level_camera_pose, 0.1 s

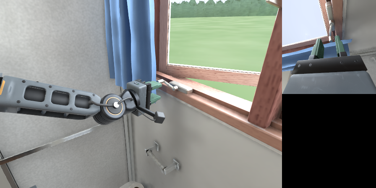R 39 235 523, 70 5 71, -7 100 0, 35. Camera 1587, -1 43 90, 100 3 0
R510559381570505571493600500035

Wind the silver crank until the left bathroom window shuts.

R512559382567500574500600500035
